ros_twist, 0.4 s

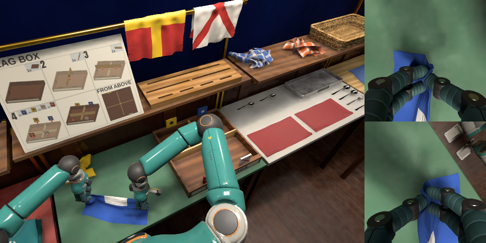R 373 -94 849, 0 0 -100, -81 59 0, 0, tips 0 -5 145, 12 9 146, -12 8 146. L 519 109 849, 1 0 -100, 82 -58 1, 0, tips 0 7 144, 12 -5 145, -12 -5 145. Base. Camera -85 -11 1795, 61 -35 -71, -48 -88 2

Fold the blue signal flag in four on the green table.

right_twist: {linear: {x: 0.068, y: -0.048, z: -0.067}, angular: {x: 0.00, y: 0.00, z: 0.00}}
right_gripper: {position: 0.000}
right_thumb: {thumb_x: 0.000, thumb_y: 0.000, thumb_z: 0.000}
right_index: {index_x: 0.000, index_y: 0.000, index_z: 0.000}
right_middle: {middle_x: 0.000, middle_y: 0.000, middle_z: 0.000}
left_twist: {linear: {x: 0.066, y: -0.045, z: -0.066}, angular: {x: 0.00, y: 0.00, z: 0.00}}
left_gripper: {position: 0.000}
left_thumb: {thumb_x: 0.000, thumb_y: 0.000, thumb_z: 0.000}
left_index: {index_x: 0.000, index_y: 0.000, index_z: 0.000}
left_middle: {middle_x: 0.000, middle_y: 0.000, middle_z: 0.000}
cmd_vel: {linear: {x: 0.000, y: 0.000}, angular: {z: 0.000}}
